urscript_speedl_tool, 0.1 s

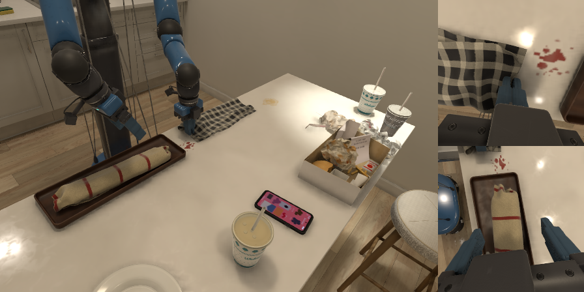R -209 485 652, 45 87 20, 71 -21 -68, 94. L -53 622 856, 5 100 4, -72 6 -70, 4. Base. Camera 1560, 6 63 78, 100 -9 0

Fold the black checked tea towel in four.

speedl(in_tool([0.000, 0.000, 0.000, 0.00, 0.00, 0.00]), a=5) # right
rq_move(0) # right
speedl(in_tool([-0.001, -0.011, -0.001, 0.04, 0.01, 0.00]), a=5) # left
rq_move(243) # left
set_base([0.000, 0.000, 0.00])
